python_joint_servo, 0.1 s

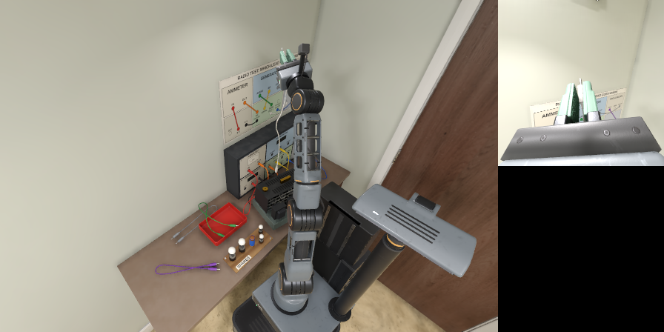R joints 125 6 32 22 34 152, -147 -365 769, -35 -87 34, -87 44 23, 11. Torso joints 365. Base. Camera 437 188 1039, -46 -57 -68, -79 62 1
arm.servo_j([2.181, 0.101, 0.557, 0.386, 0.593, 2.649])
arm.gripper.move(0.011)
torso.move(0.365)
base.move(0.000, 0.000, 0.000)

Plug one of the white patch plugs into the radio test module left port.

arm.gripper.move(0.000)
